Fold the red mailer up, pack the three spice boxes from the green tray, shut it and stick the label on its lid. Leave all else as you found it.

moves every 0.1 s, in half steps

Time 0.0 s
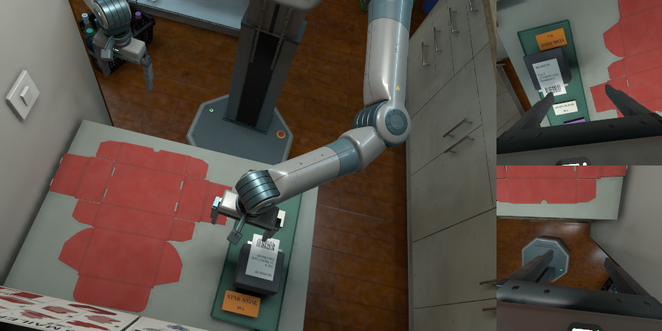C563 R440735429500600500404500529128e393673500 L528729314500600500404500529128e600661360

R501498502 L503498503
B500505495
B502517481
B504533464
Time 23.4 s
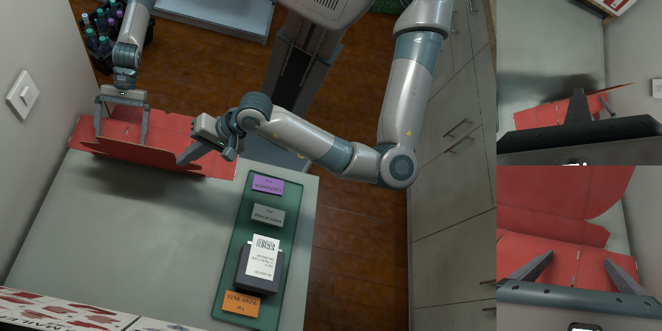C563 R436762388494567426400500508128e450704519 L486712352441580491419441506000e609672339

R503532507550502496500 L606546456e618510497
R504534508550502496500 L617546471
R504534508550502496500 L615548482497500498500
R504534508550502496500 L592558493494498488500
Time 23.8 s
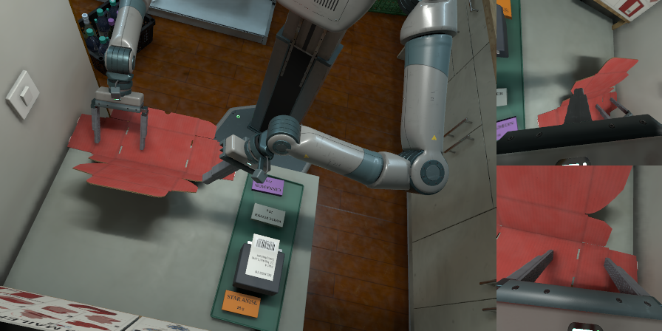C563 R435763387496585447400500508128e445702507 L506721343441580490419441506000e629674339

R504534508550502496500 L561574505491498479500
R504534508548502495500 L530590517486496468500
R504534508547502497500 L507598525481494462500
R504534508547502497500 L496602529479494458500e398532515
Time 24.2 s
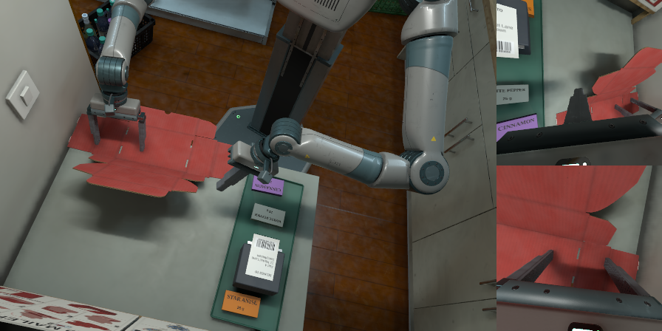C563 R435763387497595468400500508128e442700491 L514732344451586485413452508000e628678341

R504534508544502497500 L493602530477494456500e386532521
R506532509532502496500 L494602528477494456500e381532528
R506530509518502499500 L493594527479494458500e387532534
L496566519485494469500e418524527
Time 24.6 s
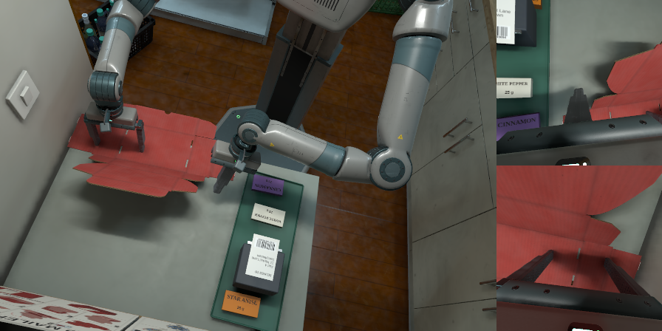C563 R435764387499600490400500508128e442698478 L513752349477593471403479510000e609684345

hold
L501510506
hold
hold
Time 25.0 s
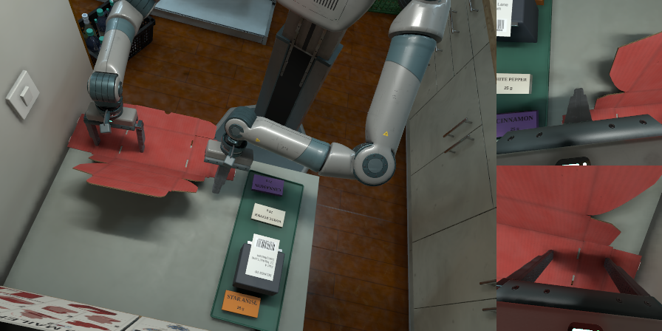C563 R435764387499600491400500508128e442698478 L512756351484593467401486509000e604685348

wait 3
L500500500
hold
hold
Le498492496
Le492478487
Le490466480
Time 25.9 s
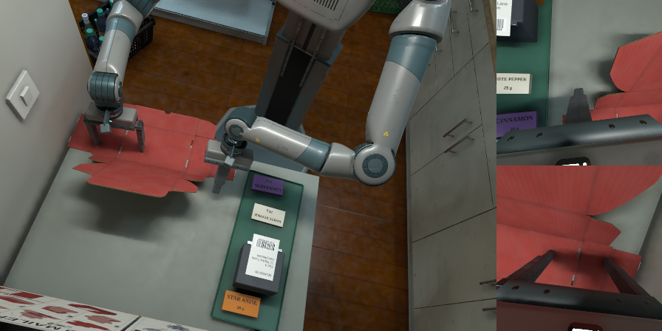C563 R435764387499600491400500508128e442698478 L512756351484593467401486509000e603684347

L496500499e485462479
L472508494506504499500e473480493
L441518489511508498500
L419526488516510499500
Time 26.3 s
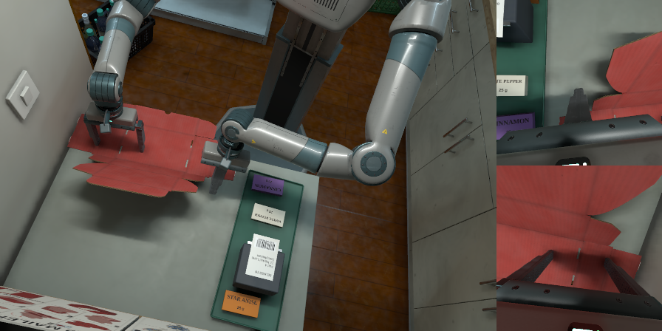C563 R435764387499600491400500508128e442698478 L509758350484594470401486510000e599680345

L415522491516512499500
L445508512513508499500
L482490539
L507476562e499500502
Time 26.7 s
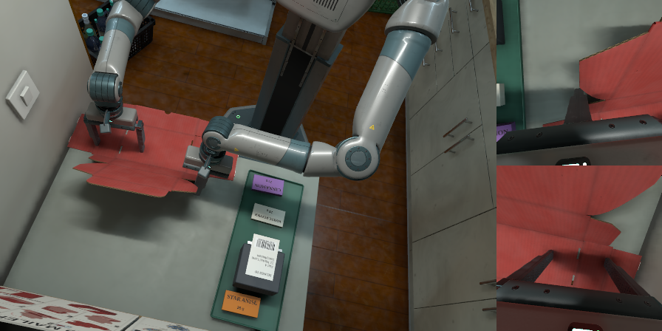C563 R435764387499600491400500508128e442698478 L498760351483596478402486514000e591680348

L514470572e499500502
L505476578500502500500
L490480579
L467482573
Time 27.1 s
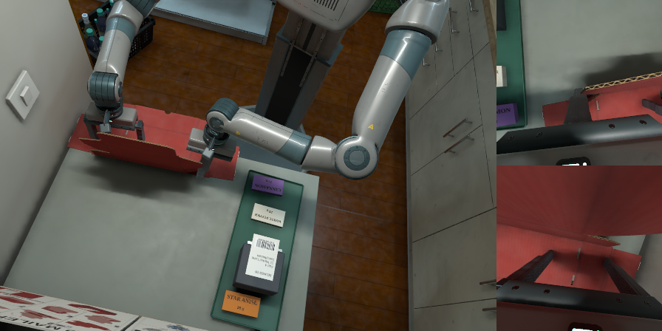C563 R435764387499600491400500508128e442698478 L500755363483596478402486514000e590681349

L447484563
L434492543
L425500525e427494533
L423510504
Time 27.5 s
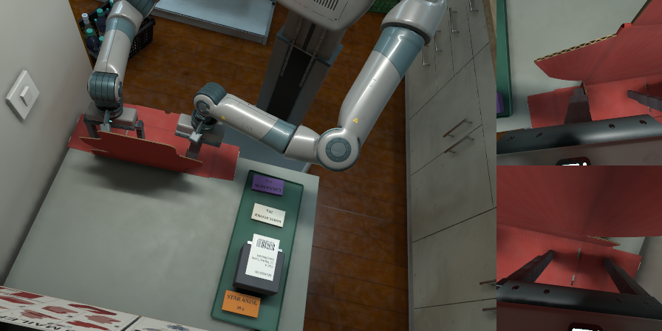C563 R435764387499600491400500508128e442698478 L490754371483596478402486514000e579682354

L425518488
R506528509 L445516480
L475510487
L519492504
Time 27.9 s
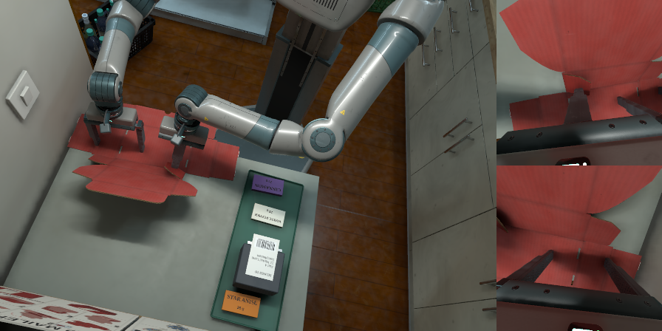C563 R435764387499600491400500508128e442698478 L480756369484596478402486514000e571681358

L558478522499500502500
L564478551496498502500e536510484
L546490580490498503500e509520509
L523500605488498503500e477524532
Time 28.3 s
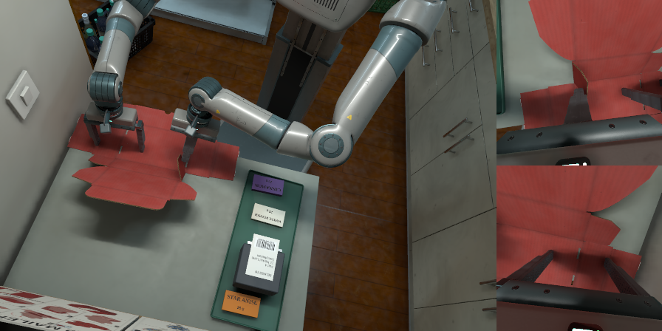C563 R435764387499600491400500508128e442698478 L488753376482595476402485514000e576682356

L510506619485498504500e454522546
L505506622485498504500e445522556
L506506621485498504500e443526565
L506506621485496504500e443532575
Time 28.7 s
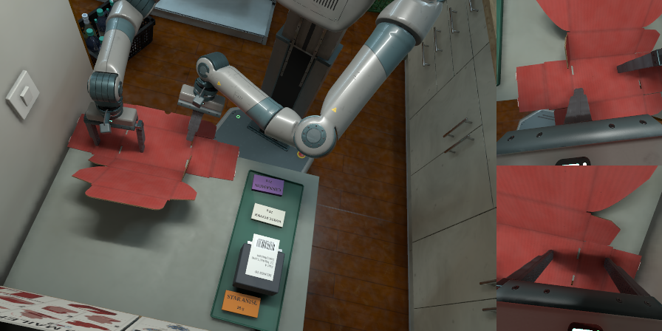C563 R435764387499600490400500508128e442698478 L490754396480592468402484515000e569686365

L506506621485496504500e445536583
L506506621485498504500e444534591
L506508621485498504500e445534596
L503514611485498504500e456538599
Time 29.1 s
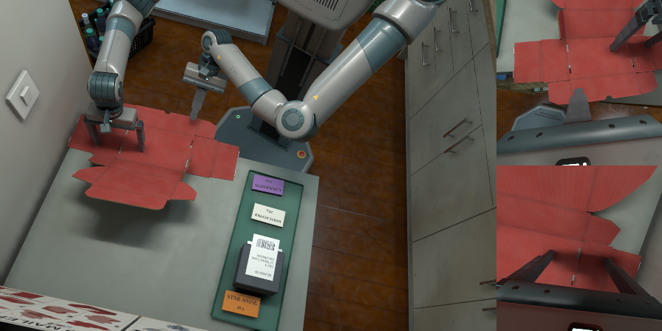C563 R435764387499600490400500508128e442698478 L490755414479589460402483514000e559692379

L498526598488498503500e468542598
L490554565490498503500e487540579
L483580530e499532556
L481578489e506518522
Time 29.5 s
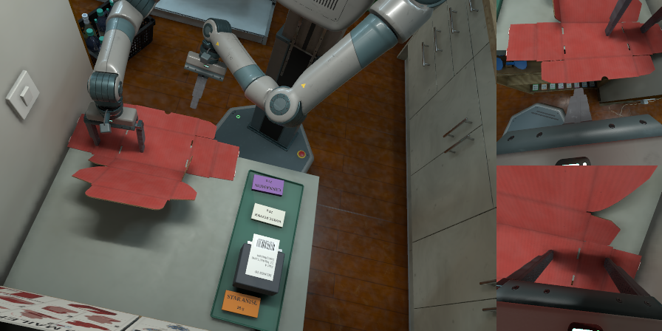C563 R435764387499600490400500508128e442698477 L489763429478585453403483514000e556699393

L483560463
L488532462
hold
hold
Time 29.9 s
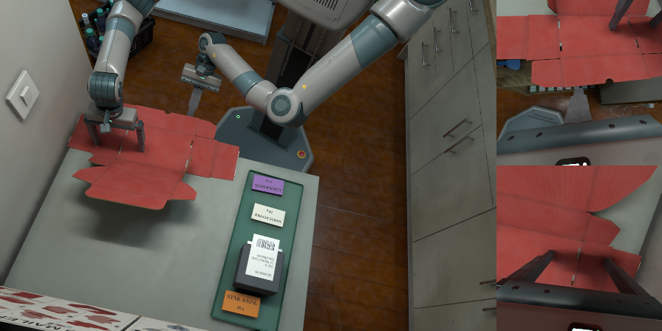C563 R435764387499600491400500508128e442698477 L487771424478585453403483514000e557700393

L500500497
hold
hold
hold
L500488493
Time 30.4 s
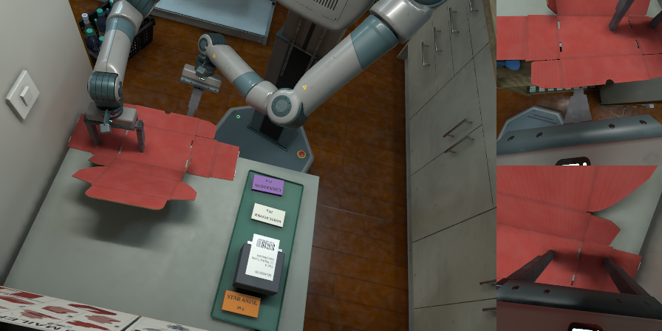C563 R435764387499600490400500508128e442698477 L487771424478585453403482514000e557700393

L498474486
L497460480
L498450479
L497444470e493472468
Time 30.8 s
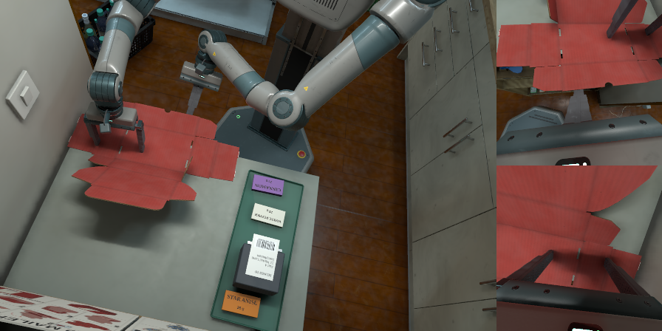C563 R435764387499600490400500509128e442698477 L487765422478586454403482515000e557698390

L495442459e494468461
R505528511 L492444450e494466456
L491450441
L493460435
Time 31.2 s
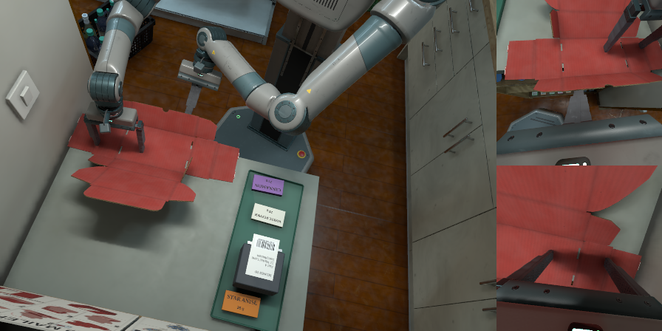C563 R435764386499600490400500510128e442699477 L485756414477586454403482514000e557693383

L490470431
L492486430
L491498427e517480460
L491510434e516484467
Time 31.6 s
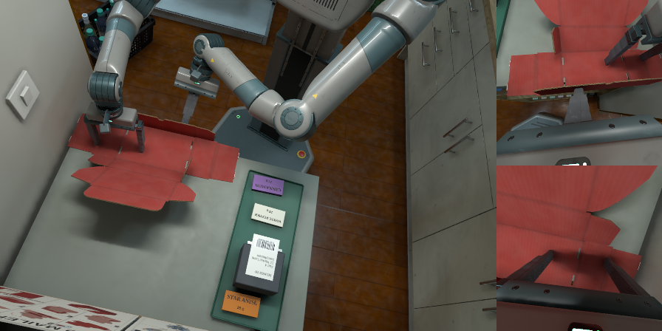C563 R435764386499600490400500510128e442699477 L484754404478586454403482514000e559690376

L494518444e513490475
L495516462
hold
hold
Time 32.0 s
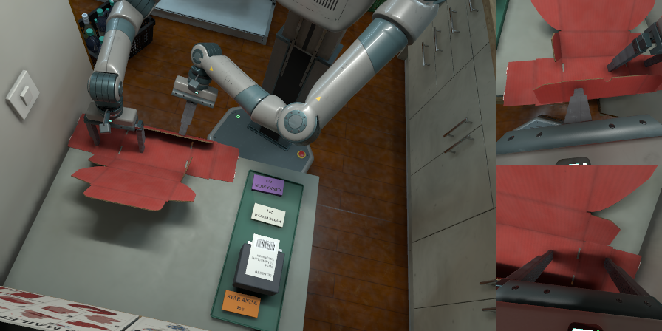C563 R435764386499600490400500510128e442699478 L483756398477586454403482514000e561689373

L501500498501500498500
L505490524512504497500
L510482551522510494500
L520486568529518491500
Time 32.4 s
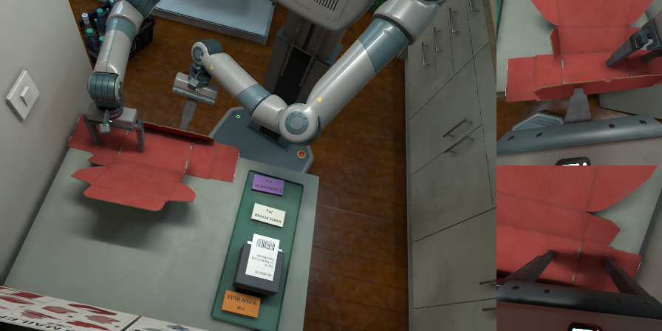C563 R435764386499600490400500510128e442699478 L484754403478589461403483516000e561689373

L532498568528522488500e519504487
L561514542523522489500e542506469
L587524513516520492500
L604530486510518493500
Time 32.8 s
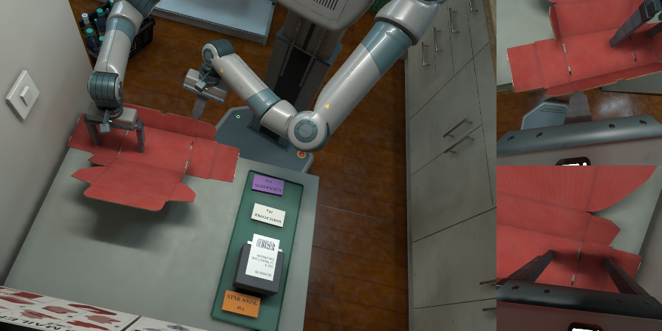C563 R435764386499600490400500510128e442698477 L494756409479594475405486526000e567690369

L599526473508516496500
L566512457504520495500e568486443
L527496446501524496500e543466445
L493488438498532496500e518450449
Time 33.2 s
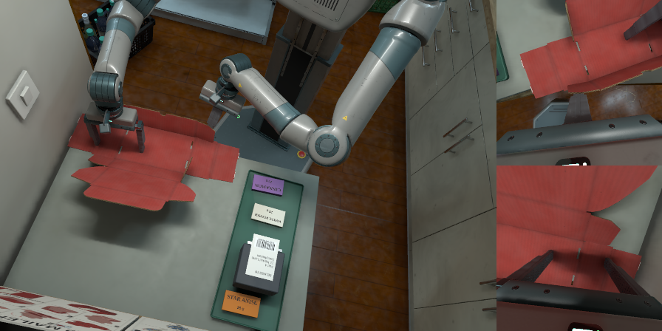C563 R435764386499600490400500510128e442698478 L504758402478595479408487538000e579689359

L473488441495536496500e504446456
L456488451494542498500
L443488466492544497500
L434490489492544497500
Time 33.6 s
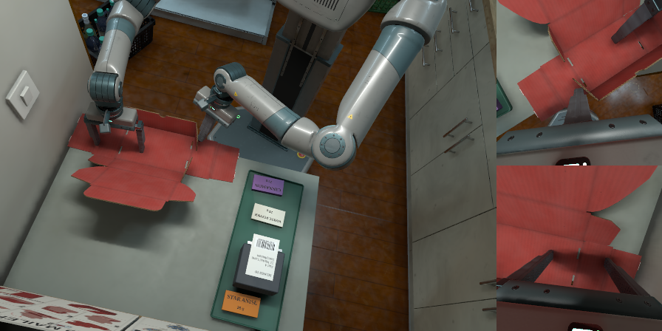C563 R435764386499600490400500510128e442698478 L497756395475595482420490559000e579681354

L427494509494544498500
L431500527494544498500
L440508535494542498500e445478522
L458506531496530499500e458484517
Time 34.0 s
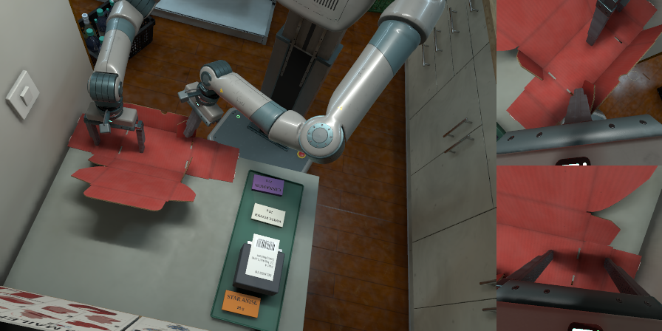C563 R435764386499600490400500510128e442698478 L486756399473595485436494577000e570676356

L481502516498518499500
L515494496498520499500
L544486480497530498500
L569486481495540496500
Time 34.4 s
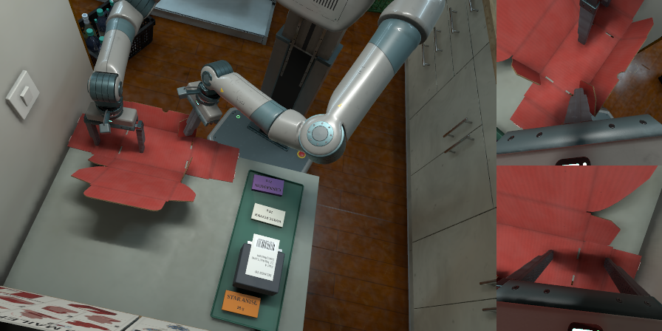C563 R435764386499600490400500510128e442699478 L489755398472595487448496585000e569673354

L582490485495542496500
L589500483497534498500e568474451
L588506470498524499500
L587512455498516499500
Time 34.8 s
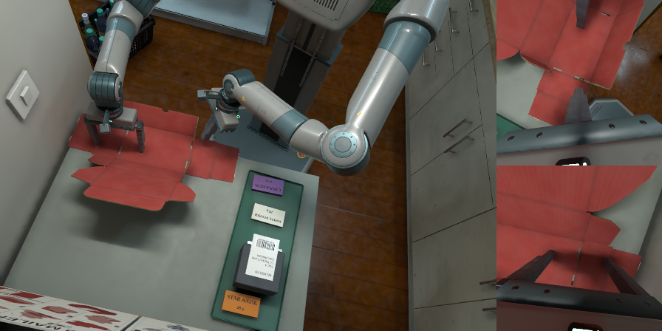C563 R435764386499600490400500510128e442698478 L503755395470595490465498594000e580669346

L580514444499514502510
L560514445498522503507
L537512453498532506518e566472467
L519512460499540509500e551464470
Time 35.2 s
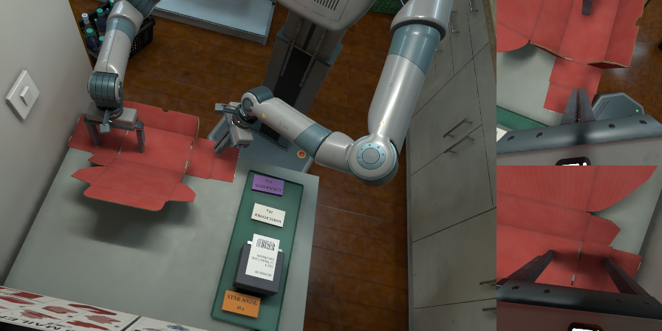C563 R435764386499600490400500510128e442698478 L513757386467594494478499598019e595666339

L513512462499542509531
L511512464499544509500
L511512464499542509517
L511514468499538509500
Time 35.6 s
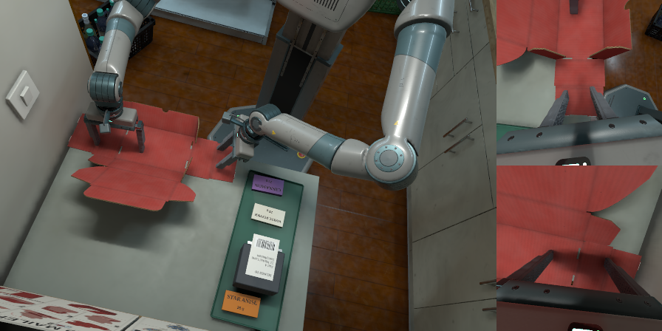C563 R435764386499600490400500510128e442698478 L515759380461592502503499600054e602660335

L509518474498530506509
L505522486499520504500
L503526492
L501528498
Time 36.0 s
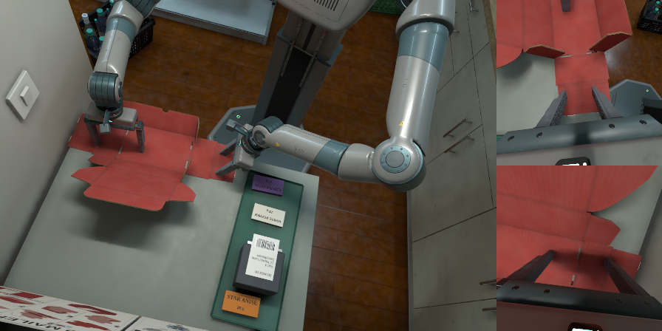C563 R435764386499600490400500510128e442698478 L516763377459591506514500599063e605658334

L500528500
L500526500
hold
L500526500
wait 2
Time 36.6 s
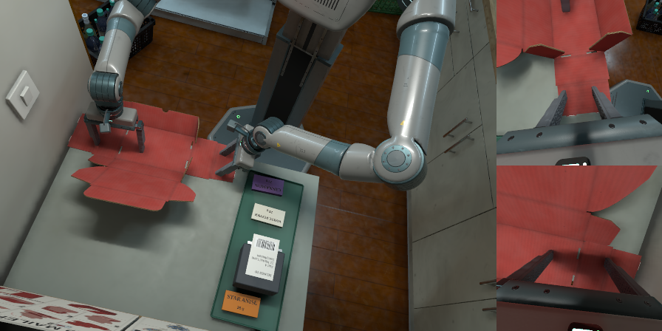C563 R435764386499599490400500510128e442698478 L516763377459591506514500599063e605659334

R500508520
R496488529
R487470535
R470454530502500501480
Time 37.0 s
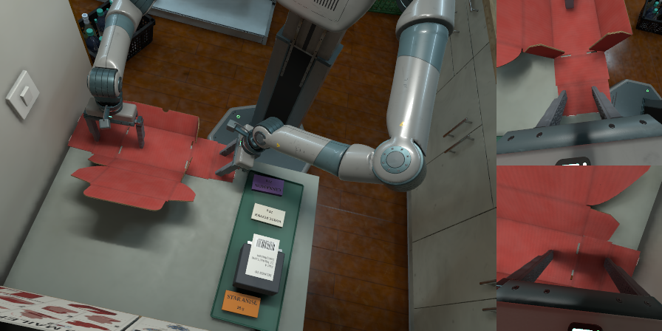C563 R435763390499600491400500509128e441698480 L516763377459591506515500599063e605659334

R449456512497500508500
R428472500492500514460
R423490486488502523460
R426498479484504533460
